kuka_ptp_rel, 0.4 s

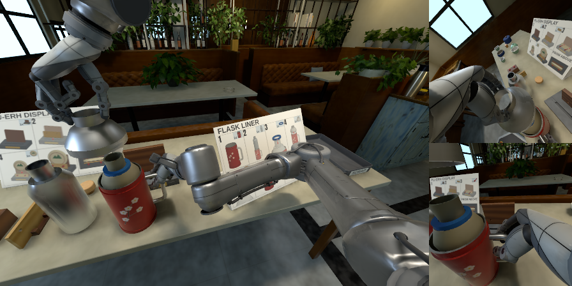R joints 66 40 -69 136 27 -80 127, 533 70 143, 7 64 -77, 99 -10 0, 18, tips 16 34 134, 26 70 137, 7 65 134, -11 44 66. L joints 151 45 -121 105 133 -102 151, 524 161 381, -1 -1 -100, 5 -100 1, 47, tips 13 -18 134, 26 -82 135, 7 -81 135, -11 -47 60. Torso joints 622. Base. Camera 142 -24 520, 81 -21 -55, -25 -97 0

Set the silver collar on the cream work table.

R: PTP_REL {A1 5.00, A2 4.28, A3 3.41, A4 2.93, A5 9.02, A6 -1.87, A7 -1.15}
R: GRIP(49.6)
R: SET_thumb({thumb_x -2.1, thumb_y -11.9, thumb_z 0.0})
R: SET_index({index_x -0.3, index_y 11.8, index_z -0.8})
R: SET_middle({middle_x 0.0, middle_y 14.7, middle_z 1.4})
R: SET_ring({ring_x 0.0, ring_y 0.0, ring_z 2.2})
L: PTP_REL {A1 2.59, A2 11.81, A3 -2.99, A4 5.85, A5 -9.58, A6 -0.64, A7 -11.25}
L: GRIP(32.6)
SET_torso({t1 -1.1})
